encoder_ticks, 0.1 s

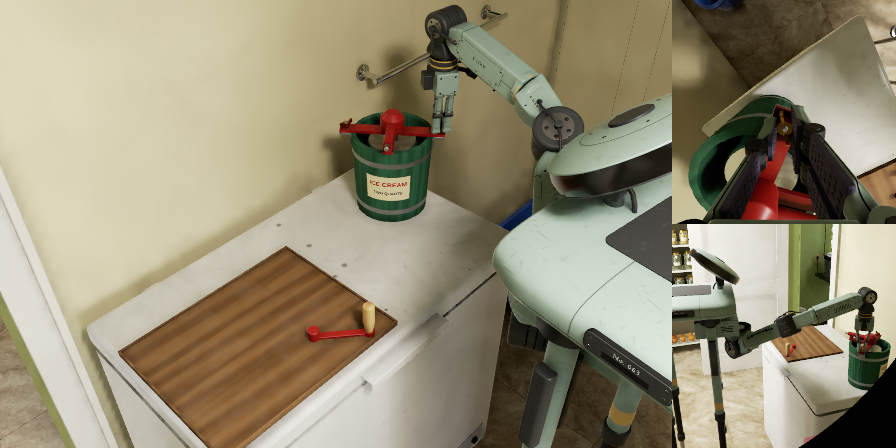R joints 56 121 -92 54 -63 106 118, 772 -255 239, 0 0 -100, -90 44 0, 14. Torso joints 613. Base. Camera -250 749 1067, 65 -44 -62, -59 -81 -4
2680,3427,1005,2661,1329,3258,3392,14,613,0,0,2048

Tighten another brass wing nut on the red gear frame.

2674,3408,1038,2652,1295,3275,3044,50,613,0,0,2048
